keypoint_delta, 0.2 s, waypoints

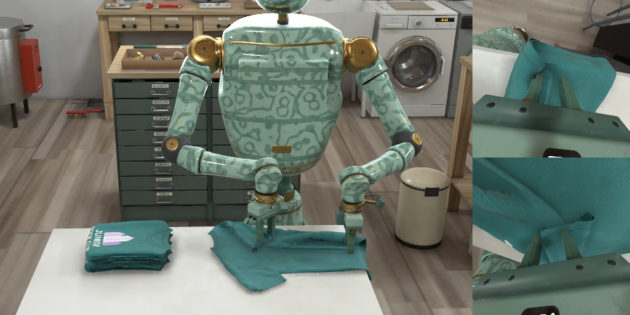R 93 998 1788, 0 100 1, -71 1 -70, 36. L 339 1005 1742, 1 100 0, -1 0 -100, 30. Base. Camera 1803, 0 38 92, 100 -1 0

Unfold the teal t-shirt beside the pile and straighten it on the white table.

R500502500 L500500500500500500500500500 B500500500
